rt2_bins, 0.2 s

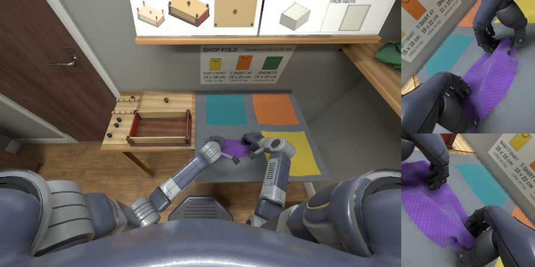R 420 -249 17, 0 0 -100, 92 38 0, 45, tips 15 17 124, 21 77 125, 4 77 125, -13 78 121, -28 80 109. L 402 -92 16, 0 0 -100, -92 39 0, 45, tips 15 -17 124, 22 -77 125, 4 -77 125, -13 -77 121, -27 -80 109. Base. Head 0 60. Camera 99 -1 724, 50 0 -87, 0 -100 0

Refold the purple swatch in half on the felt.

0 128 128 128 128 128 128 136 128 128 128 128 128 128 128 128 128 128 128 128 128 128 128 128 128 128 128 128 128 135 128 128 128 128 128 128 128 128 128 128 128 128 128 128 128 128 128 128 128 128
